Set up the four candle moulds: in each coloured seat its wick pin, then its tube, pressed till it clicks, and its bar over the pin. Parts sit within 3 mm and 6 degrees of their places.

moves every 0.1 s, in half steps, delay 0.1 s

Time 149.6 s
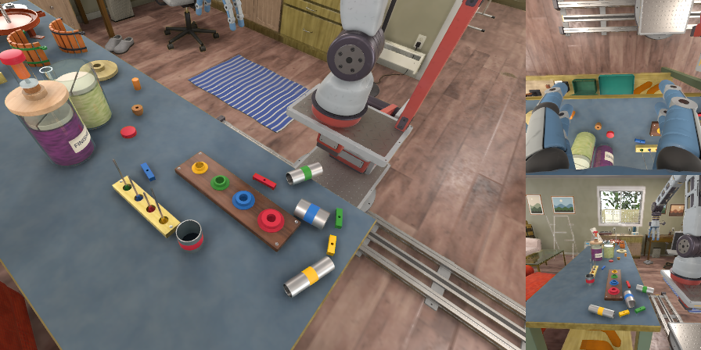C550 R471592485501600500578499437126t518426647i518574647m482574647r482426647e544484446

hold
R496500484500506500500t500504500i500496500m500496500r500504500
R491500460500512500500t500507500i500493500m500493500r500507500
R482500429500522500500t500510500i500490500m500490500r500510500
R475500403500532500500t500510500i500490500m500490500r500510500
R472500386500538500500t500509500i500490500m500490500r500510500
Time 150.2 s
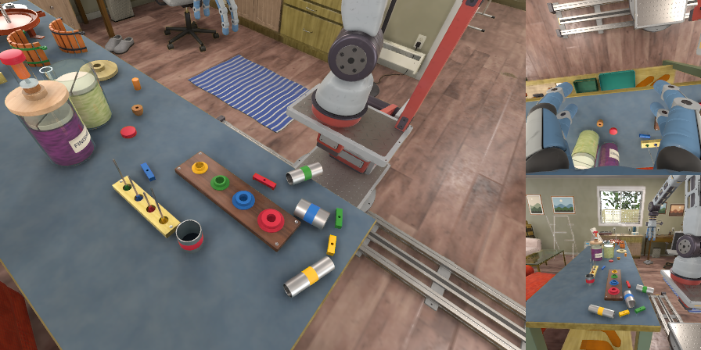C550 R468592471501600500567500426110t518437647i518563647m482563647r482437647e545483442

R470500382499538501500t500506500i500490500m500490500r500510500
R470500382499538501500t500505500i500489500m500489500r500511500
R470500382499538501500t500505500i500489500m500489500r500511500
R470500382497540500500t500507500i500489500m500489500r500511500
R469500383497540500500t500508500i500489500m500489500r500511500
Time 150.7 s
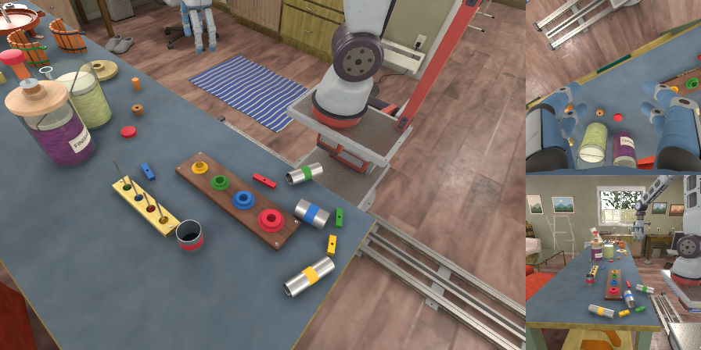C550 R461592443500600501540501408087t518446647i518549647m482549647r482451647e544483437

R469500383497538500500t500508500i500489500m500489500r500511500
R470500382499538501500t500508500i500489500m500489500r500511500
R470502382499540501500t500508500i500488500m500488500r500512500
R470506382499540499500t500508500i500488500m500488500r500512500
R469516383499538499500t500509500i500488500m500488500r500512500
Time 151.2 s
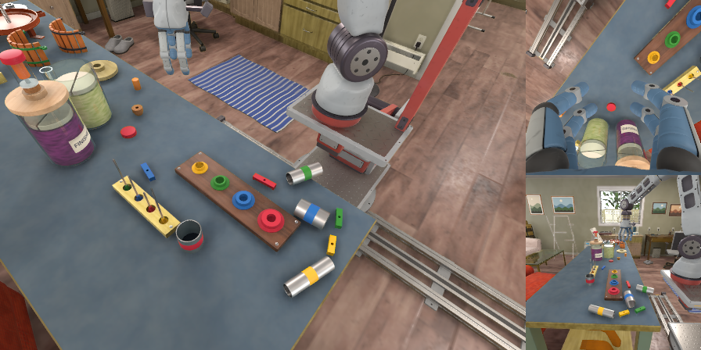C550 R452592408501600501502501400054t518460647i518530647m482530647r482470647e534486427

R469530383499538501500t500510499i500488499m500488499r500512499
R472544383499538501500t500511500i500488500m500488500r500512500
R472558383497540500500t500511500i500494500m500494500r500506500
R469564383497540500500t500511500i500495500m500495500r500505500
R469566383499538501500t500511500
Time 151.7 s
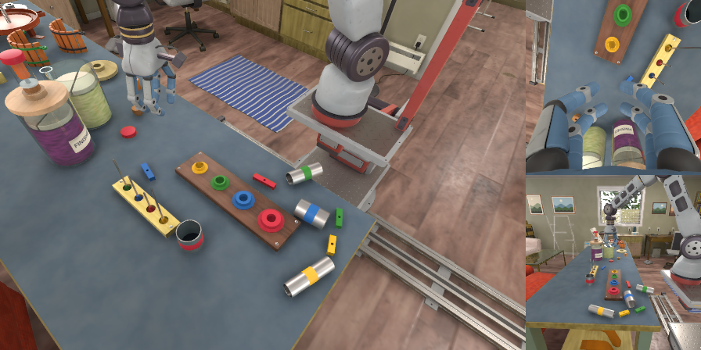C550 R444604377501600501467501406024t518476647i518517647m482517647r482483647e518495412

R470566382499538501500t500503499i500493498m500493498r500507498
R470566382499538501500t500510496i500483493m500483493r500517493
R473564398499534501500t500502500i500501500m500501500r500499500
R481566422499526501500t500503500i500499500m500499500r500501500
R488556455497516500500t500507498i500493497m500492496r500508496
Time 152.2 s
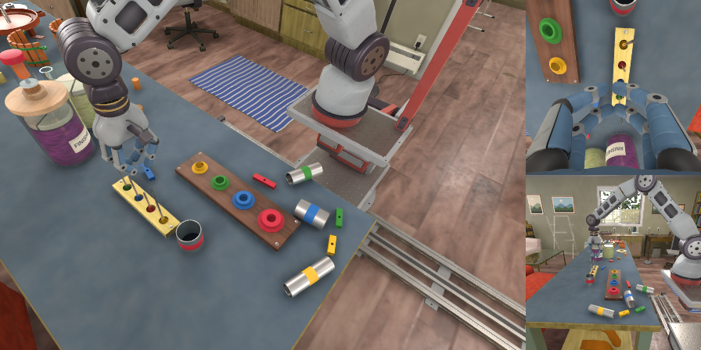C550 R437622349500600501439501421009t518485646i518510645m482510645r482490645e505511393

R496544482t500500501i500505502m500505502r500495502
R497524497499502501500
Rm500508503r500492503
R500500503500500500500
hold
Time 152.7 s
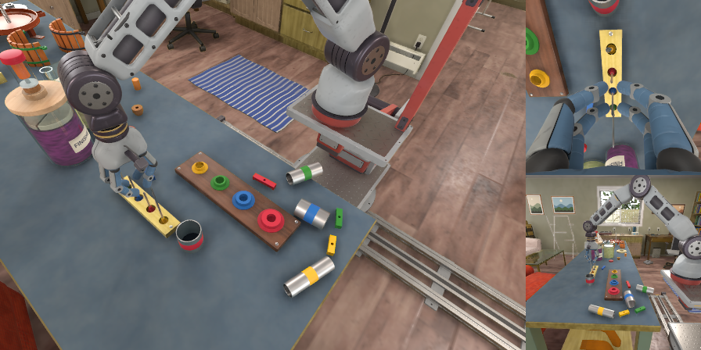C550 R437628347500600501437501423013t518485647i518514647m482514647r482486647e502514391

R500500500
hold
R500502500
R501508501
R504516501
R503524500
R503526500
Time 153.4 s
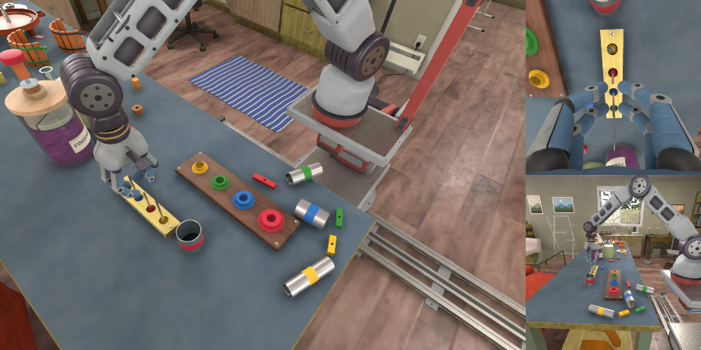C550 R437630347500600501437501422013t518485647i518514647m482515647r482485647e502515391

R503526500
R500520500
R500514500
R500506500
hold
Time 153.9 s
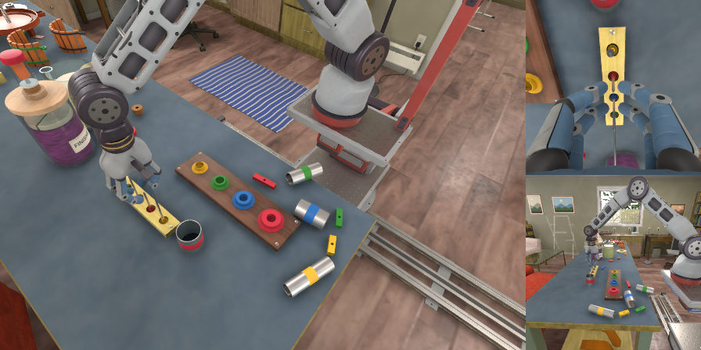C550 R437636347500600501437501422013t518485647i518514647m482515647r482485647e500517390

R500502500t500502500i500498500m500498500r500502500
Rt500505500i500495500m500495500r500505500
Rt500505500i500495500m500495500r500505500
Rt500505500i500494500m500495500r500505500
Rt500505500i500494500m500495500r500505500
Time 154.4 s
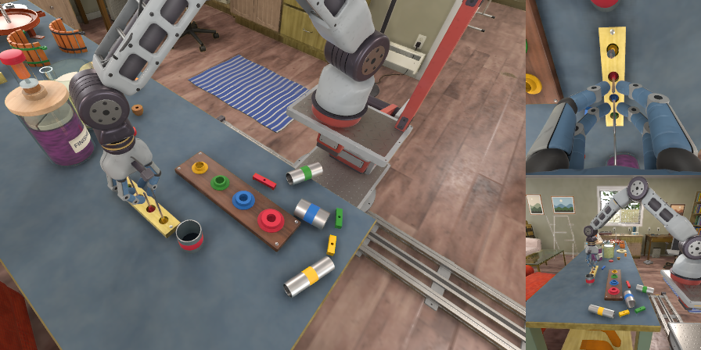C550 R437636347500600501437501422004t518490647i518510647m482511647r482489647e500517389

Rt500505500i500494500m500495500r500505500
Rt500502499i500496498m500497499r500503499
Rt500504498i500492496m500494497r500506497
Rt500504497
Rt500507497i500491496m500493497r500507497
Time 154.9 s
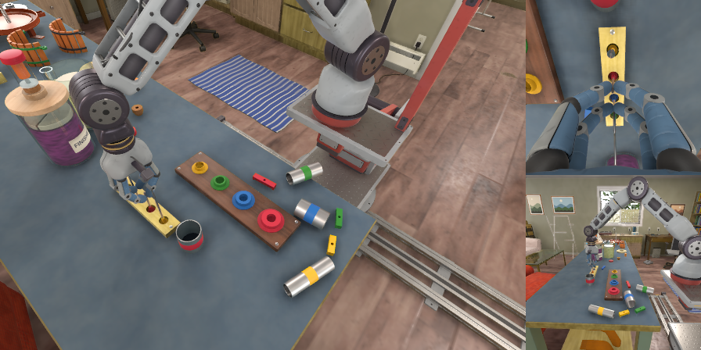C550 R437636347500600501437501422000t518492647i518508647m482507646r482493646e500517389

hold
hold
R500478500t500505498i500493497m500495498r500505498
R500452500
R508424500
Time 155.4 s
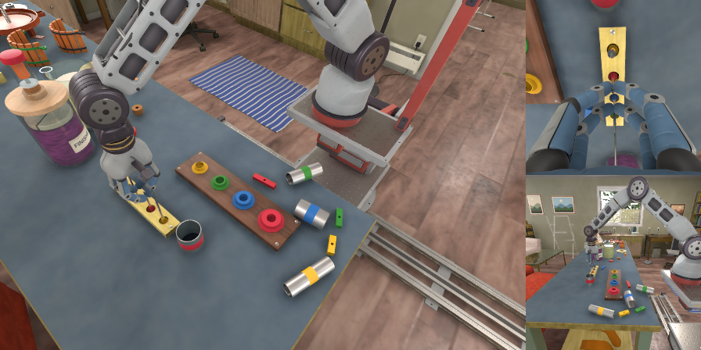C550 R437633347500600501437501422000t518492647i518508647m482506646r482494646e502515391

R518410498
R535408498
R552422495
R573446494
R590468493
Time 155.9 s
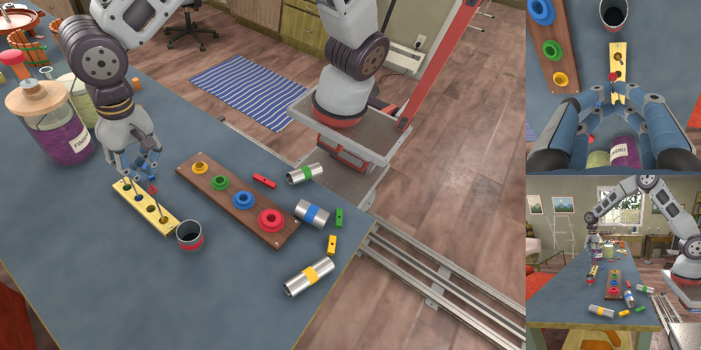C550 R446612346500600500437500422000t518492647i518508647m482506646r482494646e515502396

R603486492
R610496490
R614500492
R617500492
R616500490
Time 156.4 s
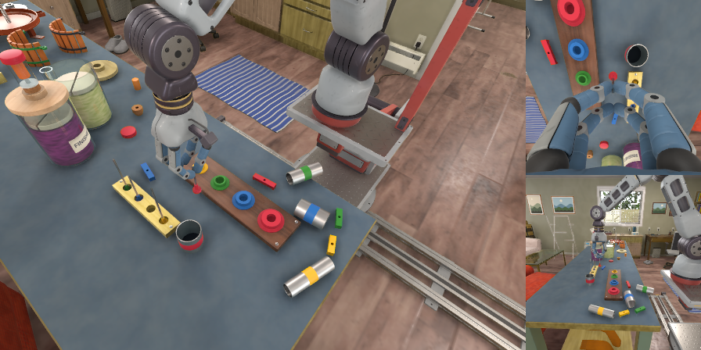C550 R472609345500600501437500422000t518492647i518508647m482506646r482494646e529494399

R614504492
R607516493
R597536492
R581560492
R564572495
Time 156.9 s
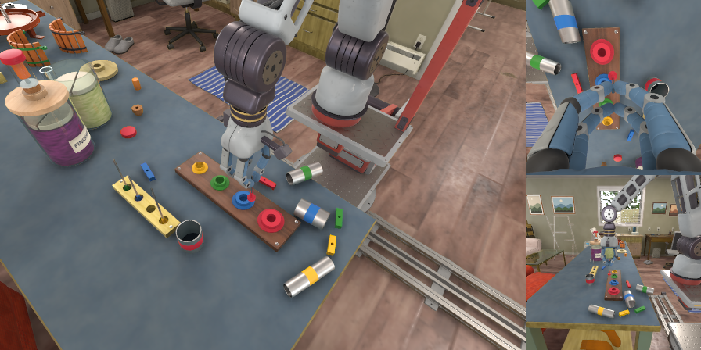C550 R501613343500600501437500422000t518492647i518508647m482506646r482494646e543489401

R541566498
R524548498
R510526498
hold
hold
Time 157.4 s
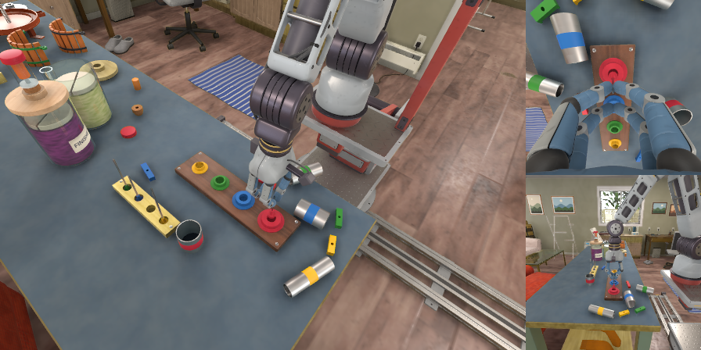C550 R511627342500600501437501422000t518492647i518508647m482506646r482494646e542492393

hold
R500502500
R500504500
R500506500
R500506500
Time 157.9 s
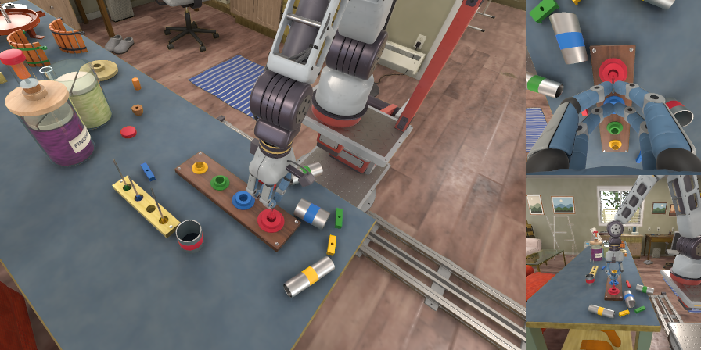C550 R511628342500600501437501422000t518492647i518508647m482506646r482494646e542492393

R500508500
R500510500
R500512500
R500510500
R500508500
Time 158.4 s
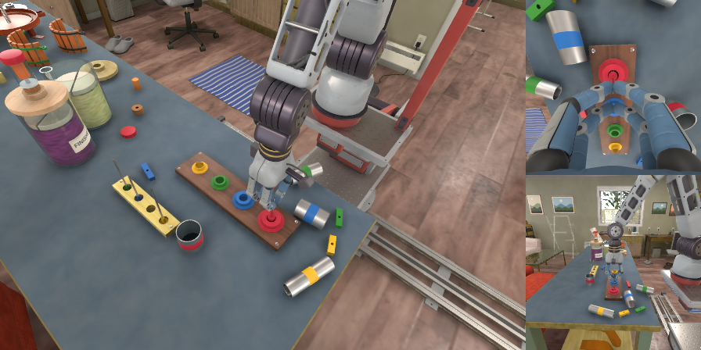C550 R511630342500600501437501422000t518492647i518508647m482506646r482494646e541493391

R500506500
R500504500
hold
hold
Rt500504499i500495498m500497499r500503499
Rt500501500i500498500m500499500r500501500
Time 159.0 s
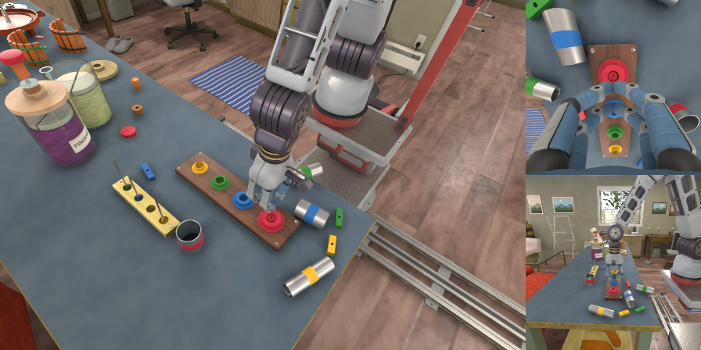C550 R511631342500600501437501422000t518492647i518508647m482506646r482494646e541493391

Rt500499500i500501500m500501500r500499500
hold
Rt500499499i500501499
Rm500501500r500499500
Rt500497500i500503500m500503500r500497500
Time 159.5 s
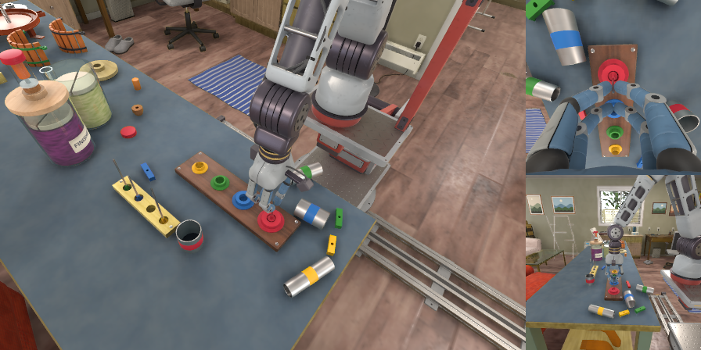C550 R511631342500600501437501422003t518490647i518509647m482508646r482492646e541493391

Rt500495500i500505500m500506500r500494500
Rt500496500
hold
Ri500501500
hold
